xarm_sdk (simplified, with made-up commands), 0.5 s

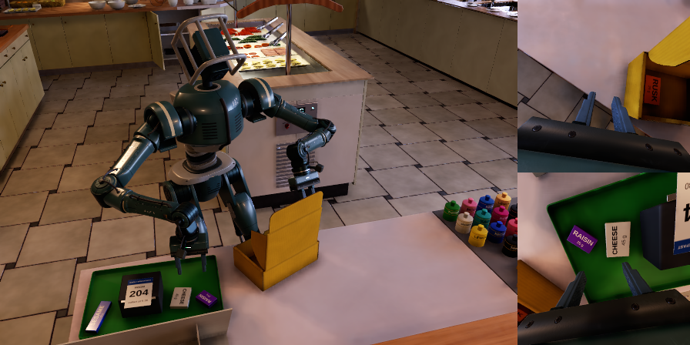R 460 -359 856, -1 0 -100, -49 -87 1, 65. L 465 147 880, 50 -8 -86, -4 -100 7, 30. Base. Camera 1406 -795 1790, -69 52 -50, 61 79 -2
right.set_servo_cartesian([459.7, -358.6, 856.4, 179.7, 0.4, -29.0])
right.set_gripper_position(501)
left.set_servo_cartesian([464.5, 146.8, 880.2, 175.1, -29.9, 0.3])
left.set_gripper_position(231)
base.move(0.0, 0.0, 0.0)

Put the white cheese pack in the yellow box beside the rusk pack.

right.set_servo_cartesian([458.4, -404.0, 814.7, 179.3, 0.3, -39.2])
left.set_servo_cartesian([464.6, 146.8, 880.2, 175.1, -29.9, 0.3])
base.move(0.1, -0.1, 0.0)
